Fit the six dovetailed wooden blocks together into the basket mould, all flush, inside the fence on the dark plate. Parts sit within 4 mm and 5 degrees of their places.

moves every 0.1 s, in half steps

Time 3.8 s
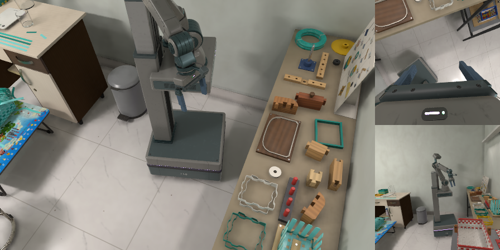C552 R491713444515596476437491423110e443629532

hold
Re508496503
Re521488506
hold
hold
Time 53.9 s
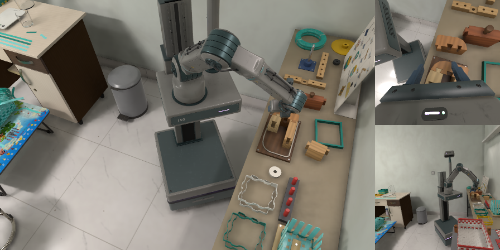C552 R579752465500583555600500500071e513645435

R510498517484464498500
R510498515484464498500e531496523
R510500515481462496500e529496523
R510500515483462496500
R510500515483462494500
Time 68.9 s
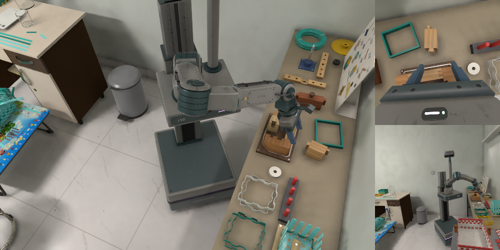C552 R590752429537591479452500412070e491671410

R550500496480508466500
R552502496482506468500
R548506494485506476500
R539510491490504483500
R531512490493502491500e523532491
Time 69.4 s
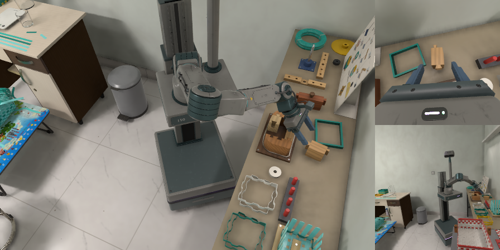C552 R603753427557574464446500416070e499676408

R523514489
R511510493
hold
hold
hold
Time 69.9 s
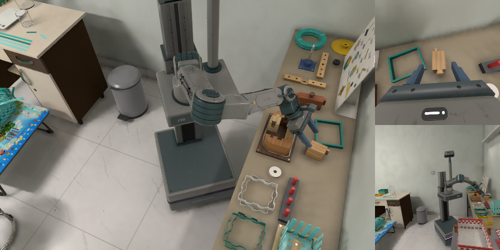C552 R606755426558572463446500416070e501680407

hold
R509512493500502500496
R516526484
R524540479500502500500
R524542479500502500500
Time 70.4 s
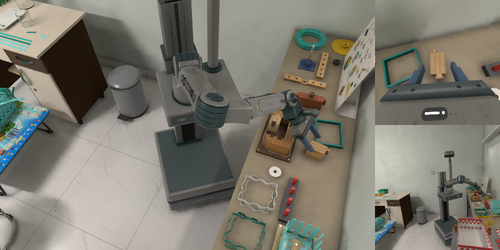C552 R610761423558572462445500416066e504683407

R522540485e521538493
R521536487
R515528490
R511520493
R505510495
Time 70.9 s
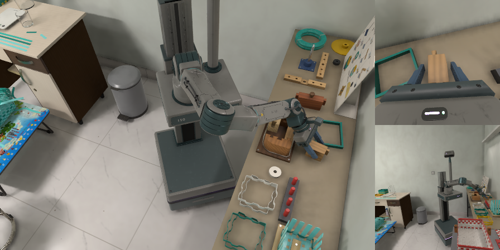C552 R614768420557572462445500417066e508690406

R502504498
hold
hold
R500500500500500500460
R500500500500500500460
R500500500500500500460
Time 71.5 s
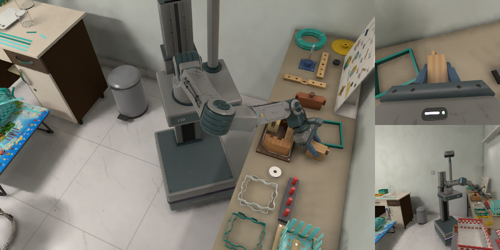C552 R614769420557572462445500417042e509690406

R498500500500500500460
R498500500500500500490
R500500500500500500490
R500500500500500500490
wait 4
R500468500
R500436500e489458509
R500412500500502500500e481442512
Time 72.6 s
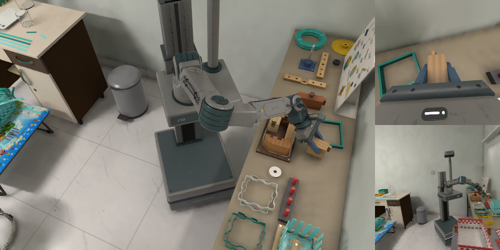C552 R614761420557572462445500417043e507686406

R496414500500506500500e486442516
R490424503500516500500e496448519
R483440506500526498500e504456520
R475456509500534498500e515464520
R467464514500538500500e519466522
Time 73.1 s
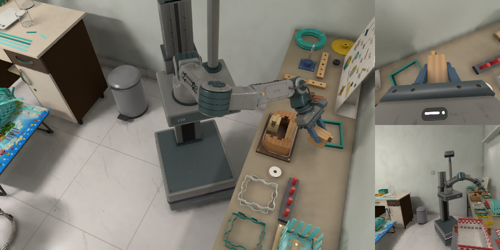C552 R611746421551572453432500427043e507674411

R460472517500540500500e523470521
R456480517500540500500e525476521
R456486517500540500500
R458492519500540500500
R458494519500540500500
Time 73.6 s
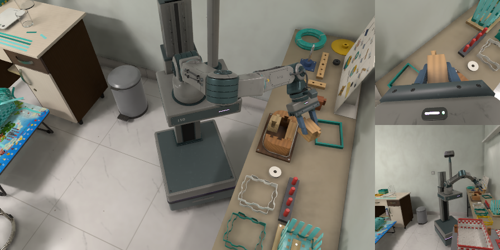C552 R600741425532572438411500455043e513668416

R458498519500540500500e532494518
R456498519500540500500e532500516
R458500521500540500500e530500515
R456500521500540500500e529488523
R456500521500540500500e526470533
